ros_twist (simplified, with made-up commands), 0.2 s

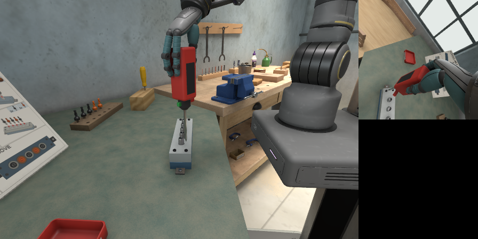R 392 113 1118, 1 -5 -100, 64 77 -3, 37, tips 15 18 108, 21 67 108, 2 68 111. Base. Camera 360 509 1167, 11 -91 -39, -99 -10 -4

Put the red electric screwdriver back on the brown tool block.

twist: {linear: {x: -0.007, y: 0.000, z: 0.002}, angular: {x: 0.00, y: 0.00, z: 0.00}}
gripper: {position: 0.022}
thumb: {thumb_x: 0.000, thumb_y: 0.000, thumb_z: 0.000}
index: {index_x: 0.000, index_y: 0.000, index_z: 0.000}
middle: {middle_x: 0.000, middle_y: 0.000, middle_z: 0.000}
cmd_vel: {linear: {x: 0.020, y: 0.000}, angular: {z: 0.00}}
